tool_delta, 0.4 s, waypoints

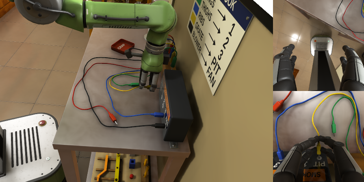R 87 484 557, -3 100 0, 1 0 100, 0, tips 18 -4 147, 18 6 147, -18 11 146, -18 -10 146. L -294 332 814, 0 100 0, 41 0 -91, 126, tips 18 74 147, 18 -74 147, -18 -74 147, -18 74 147. Base. Camera 539, 7 68 73, 99 -11 0

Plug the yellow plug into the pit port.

R485500501500500500500t500530479i500458468m500460473r500541471 L500500500 B500500500
